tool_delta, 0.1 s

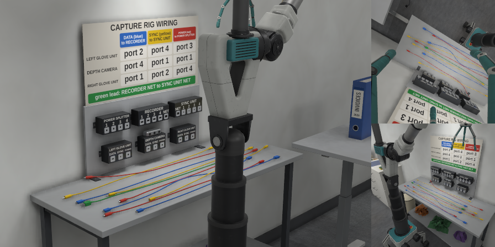R 237 230 2492, -1 100 0, -70 -1 -71, 175, tips 0 -96 200, 83 48 200, -83 48 200. Base. Camera 843, 0 26 97, 100 -1 0

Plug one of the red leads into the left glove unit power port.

R498498515495497496500 B500500500
